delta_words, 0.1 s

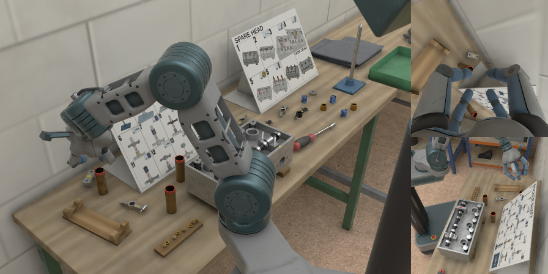R -312 712 979, -17 78 60, 61 -40 69, 51, tips 0 -35 157, 34 0 157, 0 35 157, -34 0 157. Base. Camera 908, -1 57 82, 100 1 0

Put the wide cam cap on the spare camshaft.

R left 38 down 19 away 9 cw 14 tipright 1i500500500m500500500r500500500
